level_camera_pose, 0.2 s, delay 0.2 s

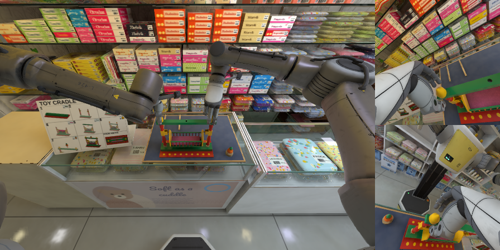R 115 365 437, -1 100 0, -31 0 -95, 45, tips 14 20 134, 26 81 135, 7 81 135, -11 43 71. L -129 367 438, 1 100 0, 30 -1 -96, 45, tips 14 -20 134, 26 -81 136, 6 -81 135, -11 -43 71. Base. Head 0 43. Camera 1483, 0 68 73, 100 0 0
R529591359499600500469500405045t500500500i500500500m500500500r500500500 L468592360501600500530499404045t500500500i500500500m500500500r500500500 B500500500 E500500

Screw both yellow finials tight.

R529592359500600500485500401036t501506500i499496500m500497500 L468592359499600500545500411034t501494499i500507499m500505500 E501500
